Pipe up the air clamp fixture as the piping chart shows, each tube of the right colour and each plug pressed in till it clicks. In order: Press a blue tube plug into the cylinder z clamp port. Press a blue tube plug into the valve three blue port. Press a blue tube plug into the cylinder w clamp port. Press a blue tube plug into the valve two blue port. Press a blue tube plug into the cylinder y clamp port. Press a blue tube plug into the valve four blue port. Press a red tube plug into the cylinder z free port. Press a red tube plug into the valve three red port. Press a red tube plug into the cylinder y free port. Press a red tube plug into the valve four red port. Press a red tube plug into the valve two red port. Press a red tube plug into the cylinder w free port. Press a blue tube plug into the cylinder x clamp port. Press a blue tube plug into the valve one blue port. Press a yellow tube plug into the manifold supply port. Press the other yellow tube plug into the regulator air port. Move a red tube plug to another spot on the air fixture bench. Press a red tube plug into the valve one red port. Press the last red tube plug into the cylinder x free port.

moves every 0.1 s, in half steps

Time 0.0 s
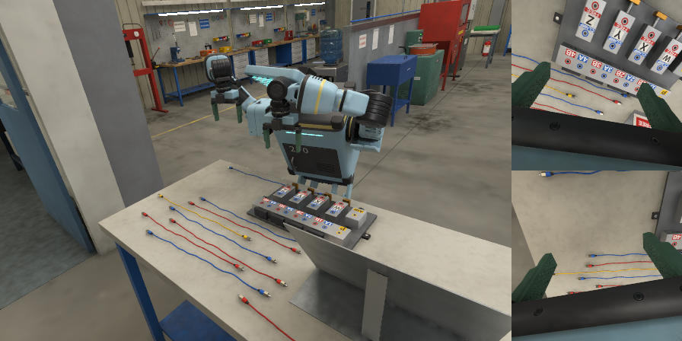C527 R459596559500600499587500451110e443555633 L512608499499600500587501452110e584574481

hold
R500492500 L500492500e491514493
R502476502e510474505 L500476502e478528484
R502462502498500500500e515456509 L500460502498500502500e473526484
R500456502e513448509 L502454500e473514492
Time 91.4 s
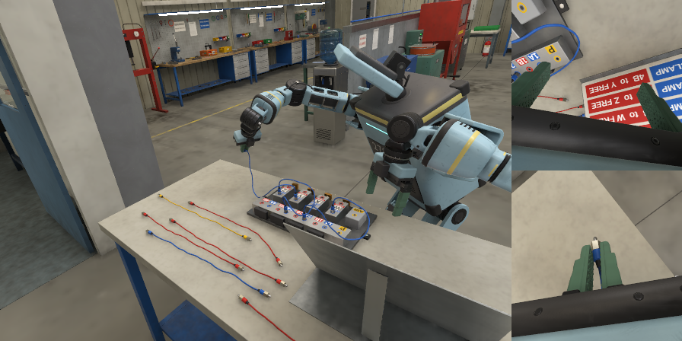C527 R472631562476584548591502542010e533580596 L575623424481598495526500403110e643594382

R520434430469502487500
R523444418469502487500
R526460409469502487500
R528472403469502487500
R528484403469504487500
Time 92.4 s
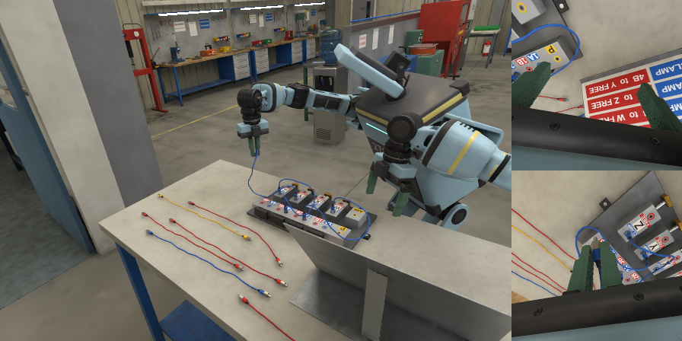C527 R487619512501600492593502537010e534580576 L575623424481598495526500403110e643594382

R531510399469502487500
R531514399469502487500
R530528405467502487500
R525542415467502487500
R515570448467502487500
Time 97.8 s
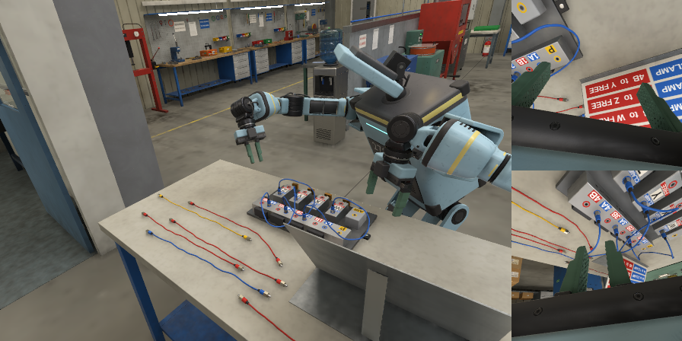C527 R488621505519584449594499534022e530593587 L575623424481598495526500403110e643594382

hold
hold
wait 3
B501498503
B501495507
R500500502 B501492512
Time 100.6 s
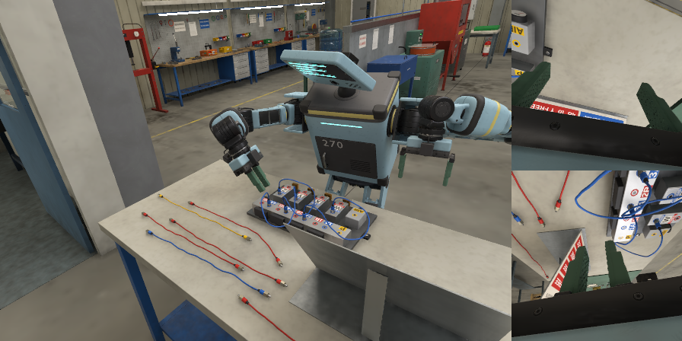C527 R496620452548584476546499589022e473592543 L615623452489598483584500446110e693594463

B509463560
B509464558
B509466555
B508467553
B507469550
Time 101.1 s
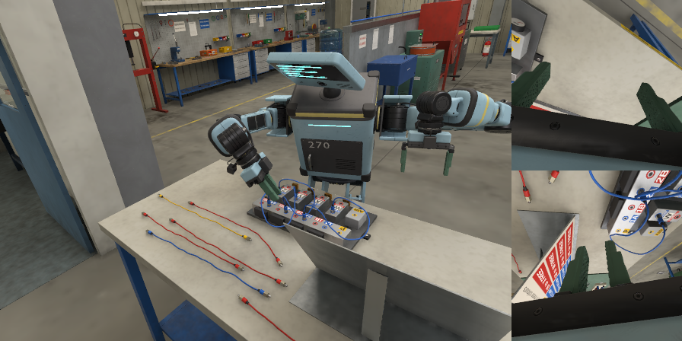C527 R505621439552584487526499597022e464592523 L622623464493598481594500465110e696594492

B507470547
B506473543
B506475539
B505478535
B504481531
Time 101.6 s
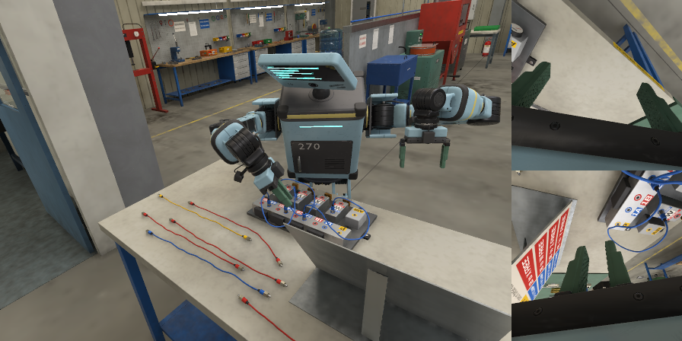C527 R513621432554584495511499599022e460592507 L625623473496598480598500480110e693594513

B504484527
B503486522
B502489517
B501492512
B501496507
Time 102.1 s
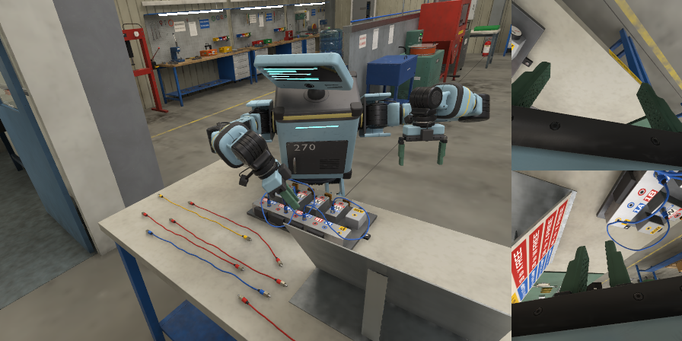C527 R517620429554584498505499600022e459592499 L626623478497598480599500487110e691594523

hold
hold
hold
hold
R496496496488490505523
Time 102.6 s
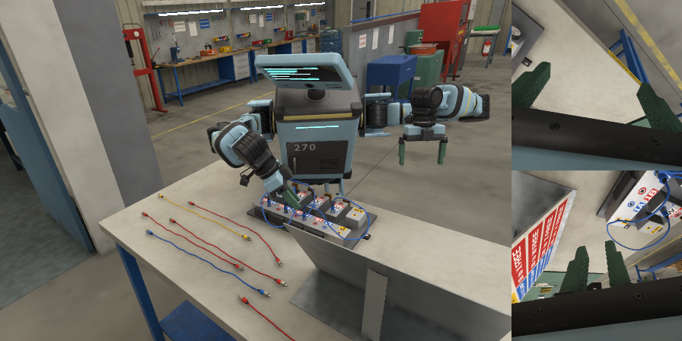C527 R518620428554584498504500600022e459592499 L626623478497598480599500487110e691594524

R491494489479478508500
R487492485475474508500
R484492483473474510500
R480490480473474510500
R478494476475474510500
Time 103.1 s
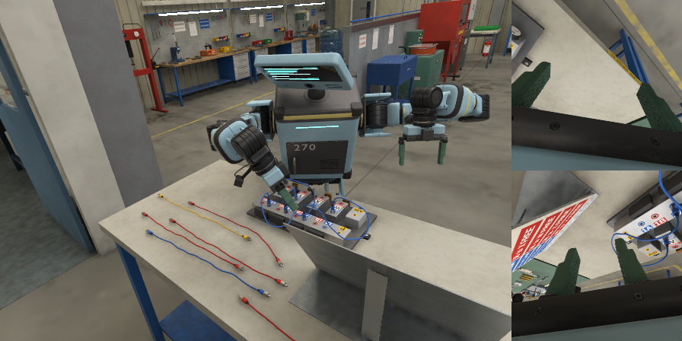C527 R513618424548587489479523595045e459591499 L626623478497598480599500487110e691594524

R476496474475474510500
R476498476473474510500
R476498476473476510500
R476498476475476508500
R476498476475474508500
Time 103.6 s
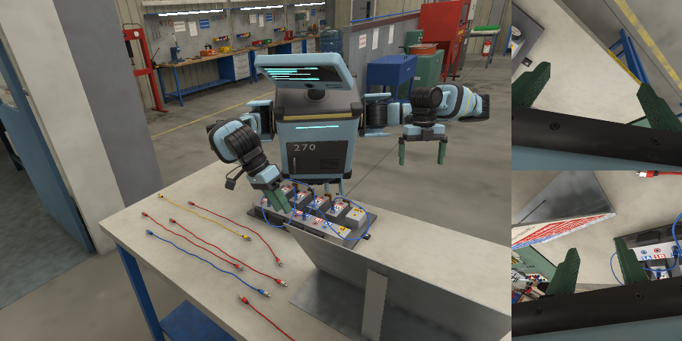C527 R507617417544587478455542578045e459590499 L626623478497598480599500487110e691594524

R476502476473474510500
R478506476473476510500
R480510478475476510500
R480514480473474510500
R482518481473474508500
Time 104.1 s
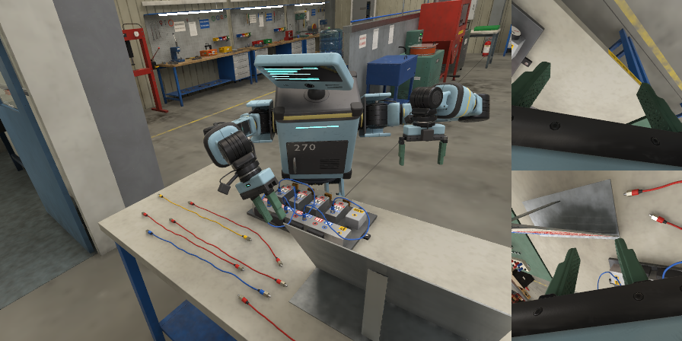C527 R501620411543584467434554552045e456593500 L626623478497598480599500487110e691594524

R485524485475474508500
R489526487475476510500
R493528489473476510500
R493530493473474510500
R495530494475474508500
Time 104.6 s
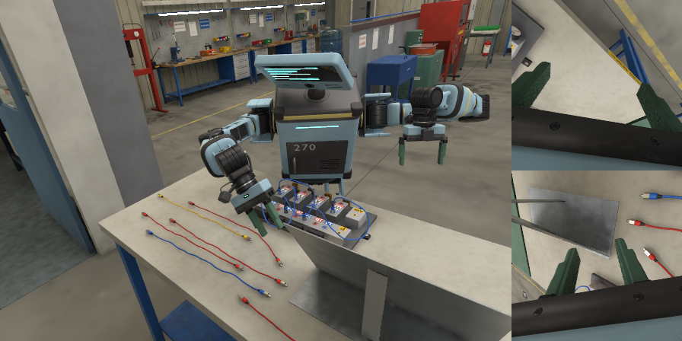C527 R499627408545579457420557520045e450599502 L626623478497598480599500487110e691594524

R495528494475474508500
R498530496475474510500
R498530496473474510500
R498532496473474508500
R498532498475476508500
